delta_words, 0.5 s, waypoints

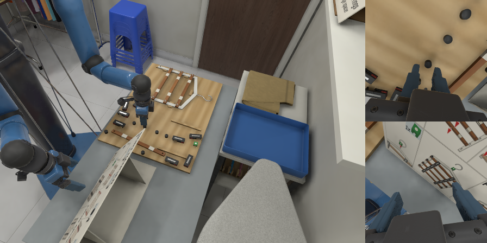R -303 784 356, 40 90 16, 49 -6 -87, 94. L -103 857 672, 1 100 0, -3 1 -100, 26. Base. Camera 920, 7 78 62, 100 -8 0

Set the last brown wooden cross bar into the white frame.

R right 0 L left 21 down 7 near 95 cw 23 B500500500
